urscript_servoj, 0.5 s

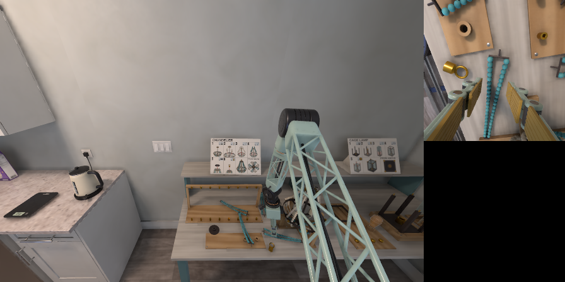R joints 13 63 109 129 -15 -35, 698 -226 58, -6 -19 -98, 95 -32 0, 54. Torso joints 312. Base. Camera 71 209 1026, 91 -1 -42, -1 -100 0
servoj([0.2332, 1.0958, 1.9032, 2.2558, -0.2550, -0.6050])
rq_move(177)
set_torso([0.312])
set_base([0.000, 0.000, 0.0000])

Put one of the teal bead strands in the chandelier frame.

servoj([0.2467, 1.1482, 1.8759, 2.1989, -0.2334, -0.5501])
set_base([0.000, 0.000, 0.0002])
